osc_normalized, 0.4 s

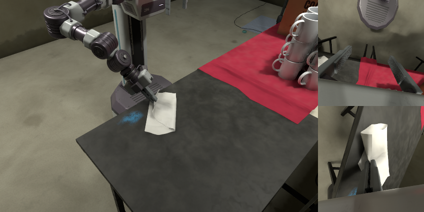R 570 -377 750, 56 34 -76, 54 54 64, 2. L 309 -15 970, 0 0 -100, 0 100 0, 104. Camera 1112 -846 1407, -54 48 -69, 67 75 0

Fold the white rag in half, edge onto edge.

[-0.111, -0.111, 0.063, -0.063, 0.006, 0.110, 0.62, 0.000, 0.000, 0.000, 0.000, 0.000, 0.000, -1.00]
